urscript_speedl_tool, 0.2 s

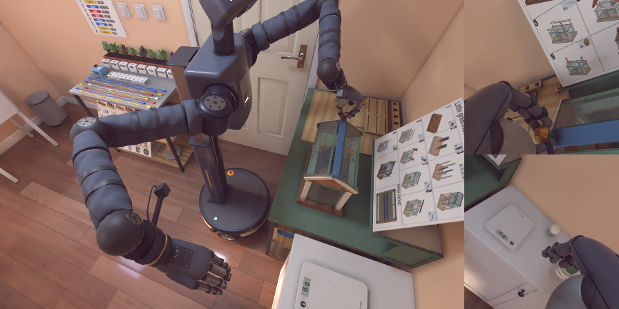R -113 554 111, 0 100 0, 96 0 -26, 96, tips 15 -12 123, 21 106 124, 4 106 125, -13 107 122, -28 104 102. L 404 627 663, 4 100 -2, -100 4 1, 14, tips 16 -33 124, 23 -61 125, 6 -63 125, -10 -40 61, -21 -40 54. Base. Camera 913, -6 79 61, 100 8 0

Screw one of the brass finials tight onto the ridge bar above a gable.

speedl(in_tool([0.000, 0.000, 0.000, 0.00, 0.00, 0.00]), a=5) # right
rq_move(0) # right
set_thumb([0.000, 0.000, 0.000]) # right
set_index([0.000, 0.000, 0.000]) # right
set_middle([0.000, 0.000, 0.000]) # right
set_ring([0.000, 0.000, 0.000]) # right
set_little([0.000, 0.000, 0.000]) # right
speedl(in_tool([-0.002, 0.001, 0.001, -0.03, 0.04, 1.98]), a=5) # left
rq_move(255) # left
set_thumb([0.000, 0.000, 0.000]) # left
set_index([0.000, 0.000, 0.000]) # left
set_middle([0.000, 0.000, 0.000]) # left
set_ring([0.000, -0.002, -0.008]) # left
set_little([-0.002, 0.000, -0.005]) # left
set_base([0.000, 0.000, 0.00])
